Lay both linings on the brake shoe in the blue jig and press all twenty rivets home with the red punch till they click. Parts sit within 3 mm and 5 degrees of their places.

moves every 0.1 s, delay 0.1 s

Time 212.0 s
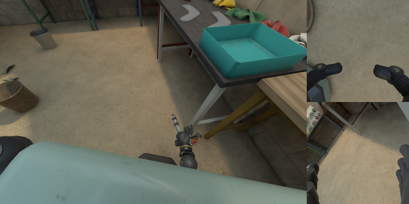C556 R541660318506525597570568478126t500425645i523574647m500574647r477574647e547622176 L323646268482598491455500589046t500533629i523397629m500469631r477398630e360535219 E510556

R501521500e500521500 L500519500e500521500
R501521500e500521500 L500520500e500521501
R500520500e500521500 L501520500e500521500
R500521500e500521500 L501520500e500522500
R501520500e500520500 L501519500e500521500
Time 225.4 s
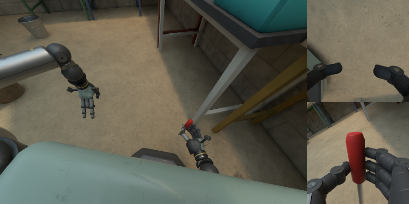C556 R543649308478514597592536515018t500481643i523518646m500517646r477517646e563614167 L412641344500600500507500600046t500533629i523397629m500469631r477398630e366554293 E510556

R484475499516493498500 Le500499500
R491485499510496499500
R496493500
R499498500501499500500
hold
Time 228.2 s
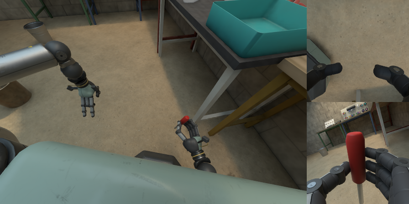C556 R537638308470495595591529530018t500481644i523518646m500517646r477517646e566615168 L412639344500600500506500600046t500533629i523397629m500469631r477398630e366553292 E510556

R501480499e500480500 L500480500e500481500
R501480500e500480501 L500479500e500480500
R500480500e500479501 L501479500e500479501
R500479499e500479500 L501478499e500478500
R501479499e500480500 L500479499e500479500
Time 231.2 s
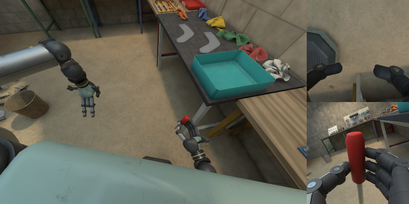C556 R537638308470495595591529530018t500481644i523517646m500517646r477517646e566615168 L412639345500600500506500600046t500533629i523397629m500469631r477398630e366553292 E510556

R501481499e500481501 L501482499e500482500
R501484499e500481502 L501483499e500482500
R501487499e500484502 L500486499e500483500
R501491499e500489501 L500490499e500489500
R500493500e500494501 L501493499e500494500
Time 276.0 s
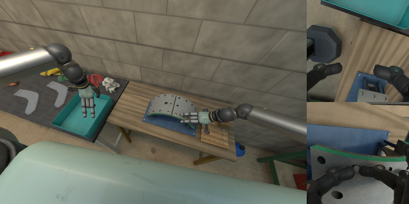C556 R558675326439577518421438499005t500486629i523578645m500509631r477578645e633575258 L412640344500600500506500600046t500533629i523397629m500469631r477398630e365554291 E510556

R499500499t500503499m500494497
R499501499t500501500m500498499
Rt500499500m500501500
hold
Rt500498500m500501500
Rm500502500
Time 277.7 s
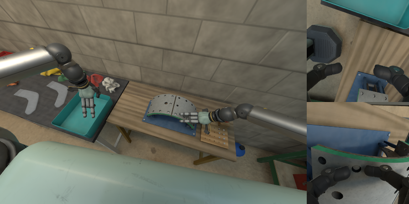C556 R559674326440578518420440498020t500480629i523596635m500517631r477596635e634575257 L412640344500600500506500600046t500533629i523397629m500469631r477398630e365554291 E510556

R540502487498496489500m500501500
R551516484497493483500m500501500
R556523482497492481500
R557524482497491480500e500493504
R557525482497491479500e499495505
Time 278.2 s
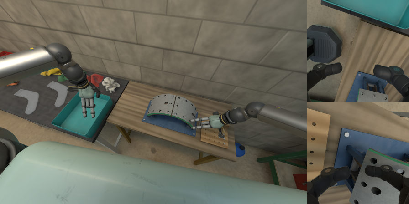C556 R586683317464593508407465489021t500480629i523602630m500518631r477602629e636570256 L412640344500600500506500600046t500533629i523397629m500469631r477398630e365554291 E510556

R555526482497492480500e497501507
R553530482497493481500e496504507
R550533483498493481500
R538530488498494485500
R525526492499496490500
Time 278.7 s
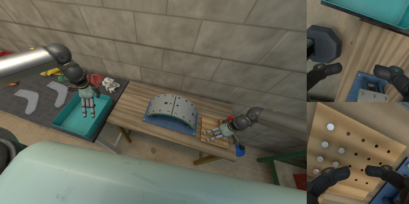C556 R614699309495600500403496477021t500479629i523602630m500518631r477602629e634573259 L412640344500600500506500600046t500533629i523397629m500469631r477398630e365554291 E510556

R512522495
R504517497500500498500
R500509499
hold
hold
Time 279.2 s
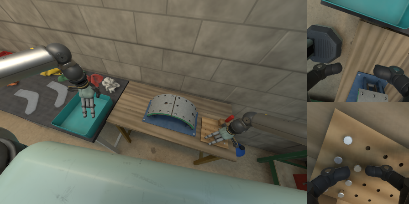C556 R617707308500600500403500475021t500479629i523602630m500518631r477602629e632577261 L412640344500600500506500600046t500533629i523397629m500469631r477398630e365554291 E510556

hold
R499500499t500502500m500498500
R499501499t500506500m500495500
hold
Rm500495500
Rt500503500m500495500
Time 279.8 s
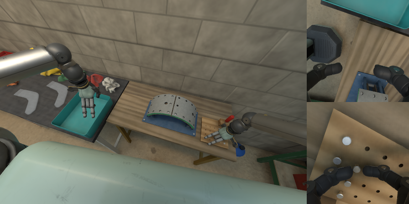C556 R617707308500600500403500475011t500484629i523602630m500513631r477602629e631577261 L412640344500600500506500600046t500533629i523397629m500469631r477398630e365554291 E510556

Rt500503500m500495500
Rt500504500m500495500
Rt500500499m500498499
R500499499t500502498i500499501m500496497r500498502
R500498499t500502497i500495504m500495496r500496504
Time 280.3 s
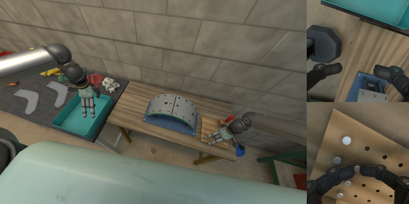C556 R617707308500600500403500475006t500486629i523602630m500510630r477602629e632577261 L412640344500600500506500600046t500533629i523397629m500469631r477398630e365554291 E510556

R500496499t500503498i500494505m500495498r500494505
R499492499i500494505r500494505
R496481500500500502500i500494505r500494505
R491471501501502506500r500493505
R476471506503505517500i500498502r500494504
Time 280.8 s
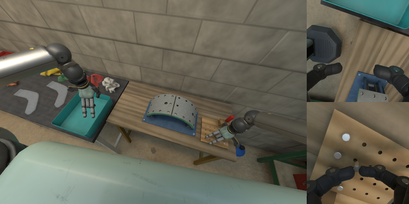C556 R615699308496600501403496476005t500486629i523594637m500509631r477594636e634573257 L412640344500600500506500600046t500533629i523397629m500469631r477398630e365554291 E510556

R462476511504507527500
R455478514504508532500r500496502
R453478515505509534500r500496502e502504492
R452479515505509534500
R453480513505509533500
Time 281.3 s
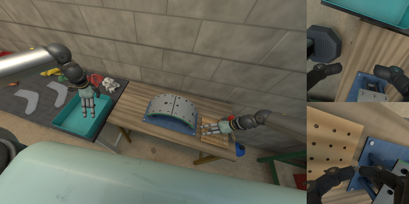C556 R590687316445582513417446489005t500486629i523591638m500509631r477587640e636573251 L412640344500600500506500600046t500533629i523397629m500469631r477398630e365554291 E510556

R456482512505508530500
R463487510504507525500
R471496507502504515500m500495497r500499501
R479504504501502507500
R490504503
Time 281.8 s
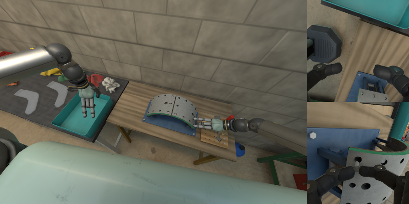C556 R572682322421557524441420493005t500486629i523591638m500509630r477586641e634582250 L412640344500600500506500600046t500533629i523397629m500469631r477398630e365554291 E510556

R496502500
hold
hold
hold
R499501500
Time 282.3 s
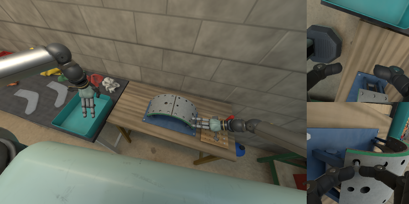C556 R571682322421556524441420493005t500486629i523591638m500509630r477585641e634583250 L412640344500600500506500600046t500533629i523397629m500469631r477398630e365554291 E510556

R497502501
R496503501
R496503501
R496502500
R496502500
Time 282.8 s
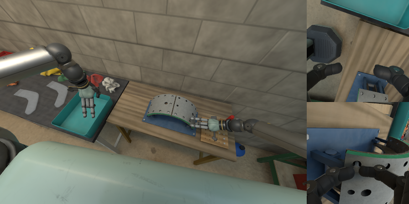C556 R569684323421556524441420493005t500486629i523591638m500509630r477585641e633584251 L412640344500600500506500600046t500533629i523397629m500469631r477398630e365554291 E510556

R496502500
R496502500
R496502500
R496502500
R496501500
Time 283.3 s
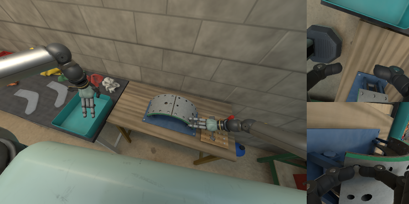C556 R567686323421556524441420493005t500486629i523591638m500509630r477585641e632585252 L412640344500600500506500600046t500533629i523397629m500469631r477398630e365554291 E510556

hold
R500499499
hold
hold
hold
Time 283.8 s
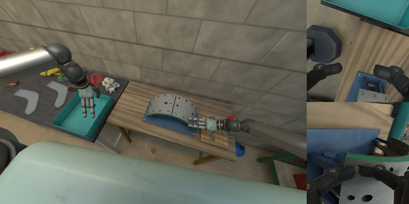C556 R567686323421556524441420493005t500486629i523591638m500509630r477585641e632586252 L412640344500600500506500600046t500533629i523397629m500469631r477398630e365554291 E510556

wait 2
R498499499t500502499i500501499m500497498
R498500499t500501500i500501500m500499500
R498500499t500499500m500501500
Ri500501499
Rt500498500m500502500
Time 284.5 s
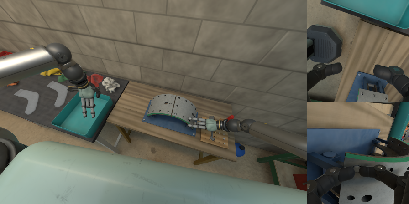C556 R567686324421556524441420493006t500486628i523591639m500510630r477585641e631586252 L412640344500600500506500600046t500533629i523397629m500469631r477398630e365554291 E510556

Rt500498500
Rt500495501m500505501
Rt500494501m500505501
Rt500494501m500505501
Rm500504501
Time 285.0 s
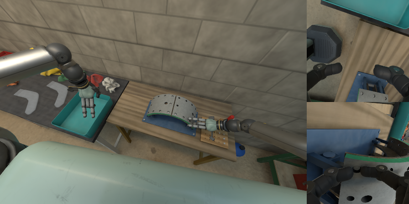C556 R567686323421556524441420493012t500483628i523591638m500513630r477585641e631586252 L412640344500600500506500600046t500533629i523397629m500469631r477398630e365554291 E510556

Rt500496502
Rm500503501
hold
Rt500498502m500502501
R501499499t500495502i500502499m500506501r500505497
R510495497500499498500i500507495m500506501r500511493
R522492494500498495500i500508493m500503500r500513491
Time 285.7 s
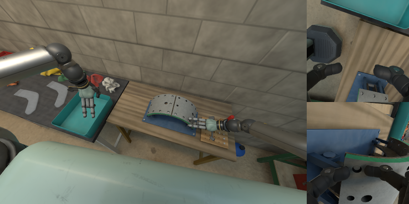C556 R568685323421557523440420492024t500477629i523594636m500519631r477590639e632585252 L412640344500600500506500600046t500533629i523397629m500469631r477398630e365554291 E510556

R536499493498496486500t500501500m500499500r500511492
R544511493496494477500t500503500r500507494
R549516494496493472500t500504499i500505495
R549518493496492471500r500502498
R548518493496492470500r500504496
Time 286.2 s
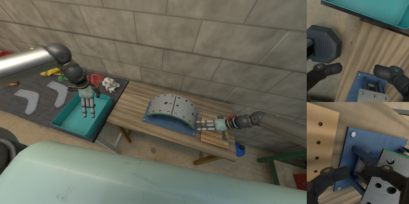C556 R592691319448585512415449487022t500479629i523597634m500519631r477599632e634576255 L412640344500600500506500600046t500533629i523397629m500469631r477398630e365554291 E510556

R548518493495492470500i500506495r500504496
R547518493495492471500e492495521
R544517494496492473500i500503497r500503498e490498522
R535516495497494478500i500502498
R522515496498497485500r500503497
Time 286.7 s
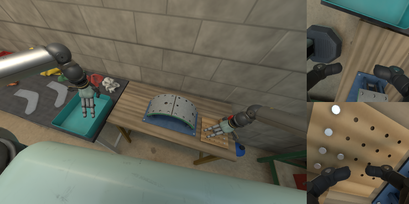C556 R616701316493600501403493477021t500480629i523601631m500518631r477601631e631574264 L412640344500600500506500600046t500533629i523397629m500469631r477398630e365554291 E510556

R511516497499498492500
R504514499i500501499r500501499
R501509499500500499500
hold
hold
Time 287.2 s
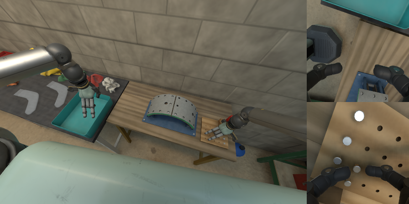C556 R620707315500600500403500475021t500480629i523602629m500518631r477603629e628578266 L412641344500600500506500600046t500533629i523397629m500469631r477398630e365554291 E510556

hold
R500499500t500503500m500496500
R500500500t500505500m500495500
Rm500495500
Rt500504500m500495500
Rt500503500m500495500
Rt500503500m500495500
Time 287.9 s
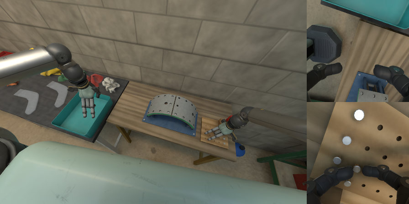C556 R620707316500600500403500475010t500485629i523602629m500512631r477603629e628578267 L412641344500600500506500600046t500533629i523397629m500469631r477398630e365554291 E510556

Rt500504500m500495500
Rt500500499m500498498
R500499499t500501498i500496503m500495497r500496503
R500498499t500501498i500494505r500494505
R500496499t500503498i500494505m500495498r500494505
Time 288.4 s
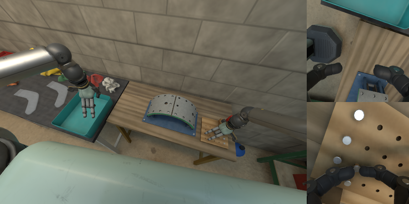C556 R620707316500600500403500475006t500486629i523600631m500509630r477601631e628578267 L412641344500600500506500600046t500533629i523397629m500469631r477398630e365554291 E510556

R500492500i500494505r500494505
R497481501501501502500i500494505r500494505
R491471503501502506500i500493505r500493505
R477471510502505517500
R463476519504507527500
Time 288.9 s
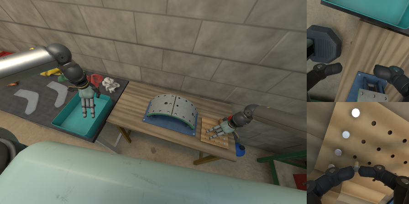C556 R617698317493600501403494477005t500486629i523591638m500508630r477591638e632573263 L412641344500600500506500600046t500533629i523397629m500469631r477398630e365554291 E510556

R457478523505508532500i500497502r500497502
R456478524505509533500
R455478524505509533500e496512499
R455479523505509533500e494517501
R459482521505508529500
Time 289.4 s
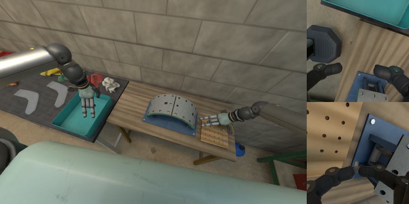C556 R592686331441579515419442489005t500486629i523587641m500508630r477588640e631578260 L412640344500600500506500600046t500533629i523397629m500469631r477398630e365554291 E510556

R464487517504507525500
R472496512502504516500
R481505506501502506500
R489504502
hold
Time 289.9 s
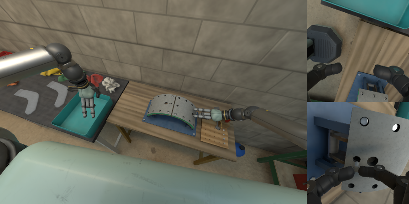C556 R577682338422557524440421493005t500486629i523587641m500508630r477587641e628586261 L412640344500600500506500600046t500533629i523397629m500469631r477398630e365554291 E510556

hold
R500500499
hold
R498501500
R497503500
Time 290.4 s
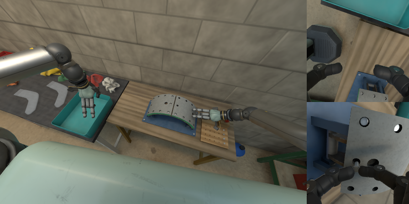C556 R576683339422557524440421493005t500486629i523587641m500508630r477587641e627586261 L412640344500600500506500600046t500533629i523397629m500469631r477398630e365554291 E510556

R496503500
R496502500
R496502500
R497502500
R496502501
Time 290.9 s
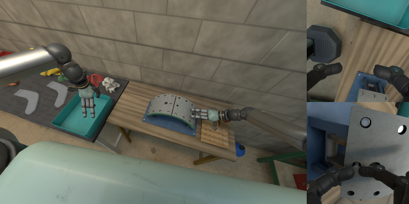C556 R574684339422557524439421493005t500486629i523587641m500508630r477587641e626588262 L412640344500600500506500600046t500533629i523397629m500469631r477398630e365554291 E510556

R496502501
R495502500
R496502499
R496501499
hold
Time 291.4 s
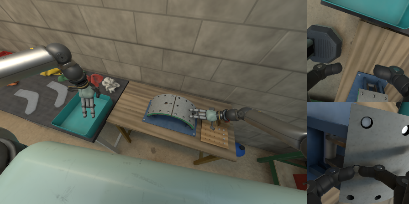C556 R572686340422558524439421493005t500486628i523587641m500509630r477587641e625589263 L412640344500600500506500600046t500533629i523397629m500469631r477398630e365554291 E510556

R500499499
hold
hold
hold
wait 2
R499500499t500502499m500498499
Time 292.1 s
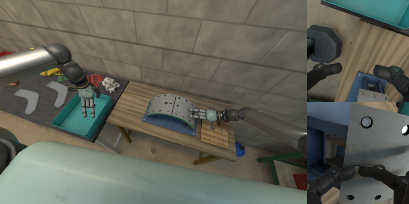C556 R572686340422557524439421493005t500486629i523587641m500509630r477587641e625589263 L412640344500600500506500600046t500533629i523397629m500469631r477398630e365554291 E510556

Rt500501500m500499500
R498500499t500499500m500501500
hold
Rt500498500m500502500
Rt500497500
Rt500495501m500505501
Rt500494501m500506501
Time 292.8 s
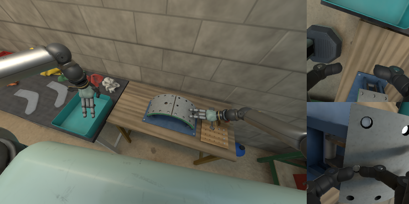C556 R572686340422557524439421493008t500484628i523587641m500510629r477587641e625589263 L412640344500600500506500600046t500533629i523397629m500469631r477398630e365554291 E510556

Rt500494501m500506501
R499500499m500505501
Rm500504502
Rt500497502
hold
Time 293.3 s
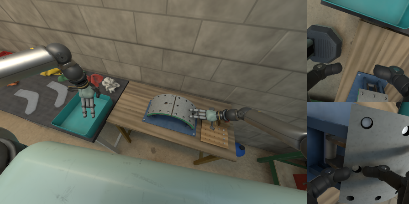C556 R572686340422557524439421493017t500479628i523587641m500514629r477587641e625589263 L412640344500600500506500600046t500533629i523397629m500469631r477398630e365554291 E510556

Rt500501502i500515488m500503502r500515488
R500499499t500503500i500515489m500499500r500514489
Rt500505499i500507495m500495498r500507495
Rt500505498i500494505r500495504
Ri500494505m500495498r500494505
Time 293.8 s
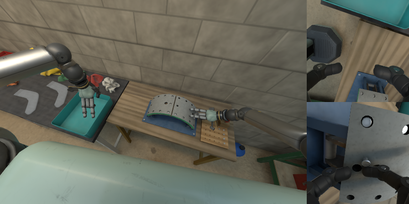C556 R572686340422557524440421493011t500483628i523598633m500512628r477598633e625589263 L412640344500600500506500600046t500533629i523397629m500469631r477398630e365554291 E510556

Rt500503499i500494505r500494505
Ri500495503m500499500r500494504
Rt500501500i500498502m500501500r500496502
R500499499t500496501i500504497m500506502r500504497
Rt500492502i500509493m500511503r500511491
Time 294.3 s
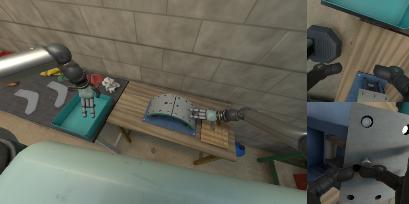C556 R572686340422557524439421493008t500485627i523590639m500511628r477591638e625589263 L412640344500600500506500600046t500533629i523397629m500469631r477398630e365554291 E510556

Rt500492502i500513489m500511503r500511491
Rt500494501m500509501r500508494
Rt500495501i500509492r500504497
hold
Rt500499500i500504496
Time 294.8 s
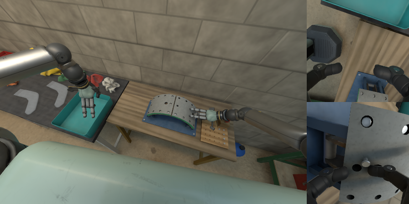C556 R572686340422557524439421493028t500476629i523599632m500523630r477603629e625589263 L412640344500600500506500600046t500533629i523397629m500469631r477398630e365554291 E510556

Ri500504496m500499500
hold
Ri500504496
hold
R501499499
R502498499
Ri500504496
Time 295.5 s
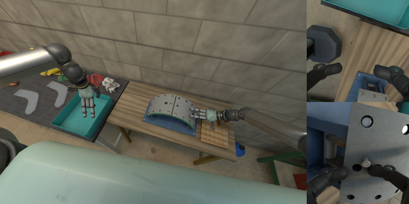C556 R573686340422557524439421493028t500476628i523599633m500522630r477603629e625589263 L412640344500600500506500600046t500533629i523397629m500469631r477398630e365554291 E510556

hold
hold
Rt500501500m500499500
Rt500504500m500496500
Rt500505500m500495500
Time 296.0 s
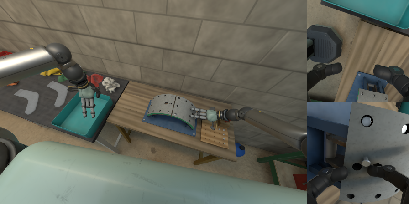C556 R573685340422557524439421493026t500477629i523598633m500521630r477603629e625588263 L412640344500600500506500600046t500533629i523397629m500469631r477398630e365554291 E510556

hold
Rt500503500m500495500
Rt500503500m500495500
Rt500503500
Rt500504500m500495500
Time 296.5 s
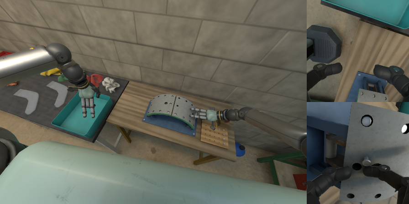C556 R573685340422557524439421493014t500482629i523598633m500514630r477603629e625588263 L412640344500600500506500600046t500533629i523397629m500469631r477398630e365554291 E510556

Rt500504500m500495500
Rt500504500m500495500
Rt500504500m500495500
Rt500504500m500495500
Rt500504499m500496500
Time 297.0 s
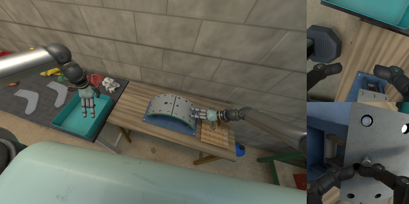C556 R573685340422557524439421493002t500487629i523598633m500507631r477603629e625588263 L412640344500600500506500600046t500533629i523397629m500469631r477398630e365554291 E510556

Rt500505499
Rt500505500
hold
R499500498t500501499i500504496m500497499
Rt500501498i500502498m500495498r500496504
R498500499i500500499r500494505
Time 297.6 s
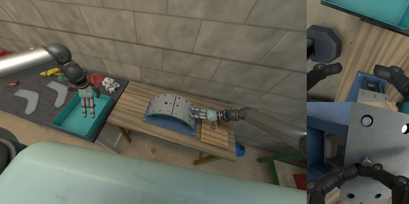C556 R572686340422557524439421493000t500491629i523598633m500505631r477602629e625589263 L412640344500600500506500600046t500533629i523397629m500469631r477398630e365554291 E510556

R498500499500500501500t500503498i500499501m500494497r500494505
Rt500504498i500497502m500493496r500494505
Ri500497502r500494505
Ri500496503r500493505
Ri500494504
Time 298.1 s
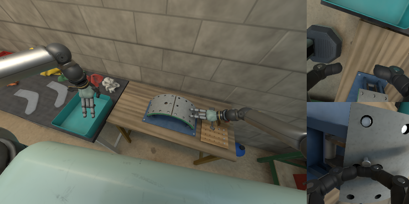C556 R572686340421557524440420493000t500491629i523593637m500504631r477594637e625589263 L412640344500600500506500600046t500533629i523397629m500469631r477398630e365554291 E510556

Rt500502498i500498502m500497497r500499500
Rt500497499i500505496m500504499r500507494
Rt500493500i500509493m500510500r500511492
Rt500492501i500508493m500511501r500511491
Ri500508493m500510501
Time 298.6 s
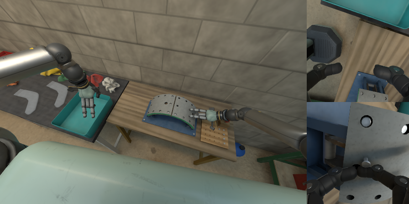C556 R572686340421557524440420493004t500488628i523596635m500509630r477598633e625589263 L412640344500600500506500600046t500533629i523397629m500469631r477398630e365554291 E510556

Rt500494501m500507501
Rt500495501m500505501r500504496
Rm500504501r500504496
Rt500497502
Rm500502501
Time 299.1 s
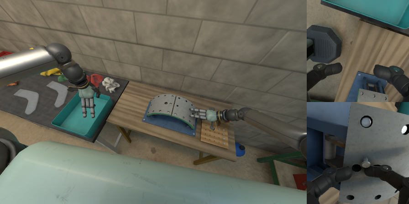C556 R572686340421557524440420493018t500481628i523602629m500517630r477599632e625589263 L412640344500600500506500600046t500533629i523397629m500469631r477398630e365554291 E510556

Rt500501501m500499500r500504497
Rt500504499i500497503m500495498r500502498
Rt500505498i500495504m500493497r500499501
R502497500500499500500t500503499i500496503m500496498
R505494500499498500500t500498500i500501500m500501500r500501500
